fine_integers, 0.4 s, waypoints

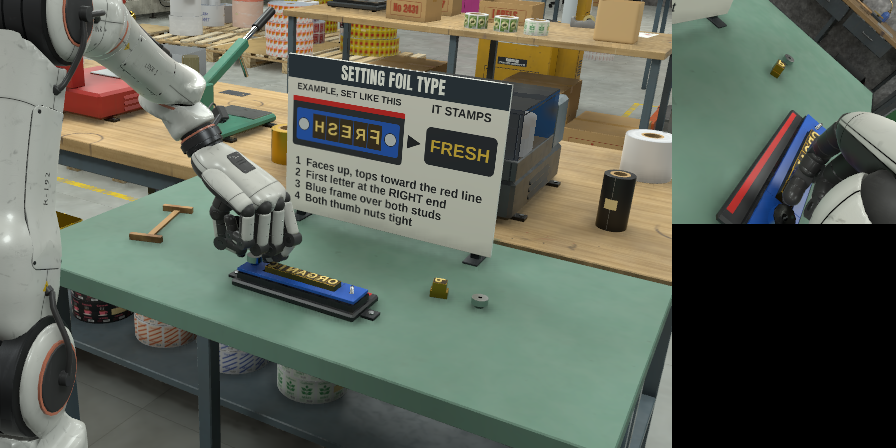R 564 -32 37, -2 1 -100, -7 -100 -1, 14, tips 24 42 155, 25 91 156, 9 62 105, -14 57 93, -31 55 85. Base. Camera -450 -521 553, 88 31 -37, 35 -94 4
56355,-3155,3671,-31311,1061,276,1360,2417,4168,15475,2477,9114,15616,905,6201,10491,-1402,5702,9307,-3065,5519,8462,0,0,0

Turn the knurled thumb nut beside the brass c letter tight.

56452,-3405,3939,-29224,-11455,31,1333,2407,4181,15473,2396,9163,15680,901,6169,10428,-1406,5707,9333,-3033,5469,8397,18,24,2
